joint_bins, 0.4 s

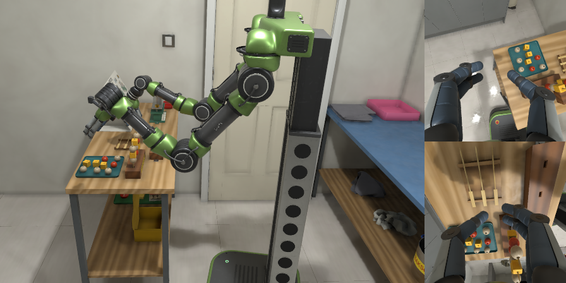R joints 10 33 79 12 -74 162, 713 -306 149, 0 0 -100, -99 -16 0, 23, tips 0 -21 145, 12 20 146, -12 20 146. L joints 2 32 101 48 -103 89, 704 148 300, 57 -10 -82, -17 -98 0, 42, tips 0 30 145, 12 -29 147, -12 -29 147. Torso joints 630. Base. Camera 78 1426 904, 11 -90 -42, -99 -14 4

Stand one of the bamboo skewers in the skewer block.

128 128 128 128 128 128 47 128 128 128 128 128 128 128 128 128 128 128 128 128 128 128 85 128 128 128 128 128 128 128 128 128 99 128 128 128
